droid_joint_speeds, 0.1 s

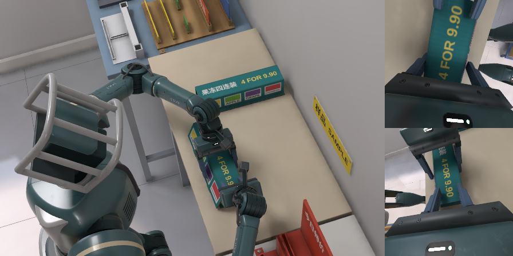R joints 51 32 -55 106 -92 65 -33, 427 20 85, -2 77 -64, 100 1 -3, 40. L joints 57 45 -62 112 -99 82 -29, 416 108 39, 0 -38 -92, -100 -1 0, 88. Torso joints 375. Base. Camera 195 -874 1594, 10 60 -80, 95 -29 -10

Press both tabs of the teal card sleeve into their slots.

[0.04, 0.00, 0.02, 0.02, 0.02, 0.04, 0.04, 0.64, 0.05, -0.04, 0.02, -0.08, 0.06, 0.04, -0.05, 0.29, 0.001, 0.000, 0.000, 0.00]
